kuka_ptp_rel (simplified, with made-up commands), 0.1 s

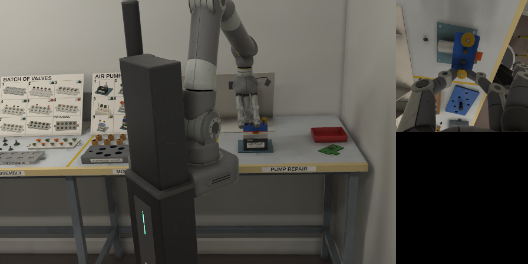R joints -23 9 9 119 -19 62 138, 432 221 941, -1 0 -100, -54 -84 1, 18, tips 0 -22 175, 30 114 165, 0 19 177, -30 114 165. Torso joints 662. Base. Camera -697 -1168 1521, 51 79 -33, 83 -56 -5

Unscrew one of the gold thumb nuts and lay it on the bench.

PTP_REL {A1 0.73, A2 0.04, A3 0.81, A4 -0.02, A5 -0.26, A6 0.02, A7 -8.92}
GRIP(3.5)
SET_index({index_x 0.0, index_y -2.7, index_z 1.0})
SET_ring({ring_x 0.0, ring_y -2.7, ring_z 1.0})
